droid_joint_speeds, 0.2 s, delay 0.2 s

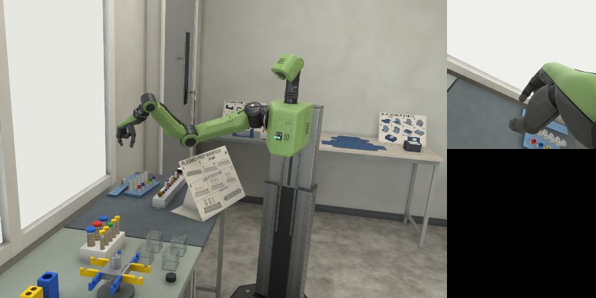R joints 54 48 75 -112 47, 509 -601 350, 0 0 -100, 13 -99 0, 21, tips 15 21 125, 15 71 126, 7 44 74, -10 40 66. Torso joints 786. Base. Camera 1875 541 803, -87 -42 -25, -45 89 6

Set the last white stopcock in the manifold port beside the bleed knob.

[-0.01, 0.01, 0.01, 0.00, 0.00, 0.78, 0.000, 0.000, 0.000, 0.000, 0.000, 0.000, 0.000, 0.000, 0.000, 0.000, 0.000, 0.000, 0.000, 0.245, -0.012, -0.54]
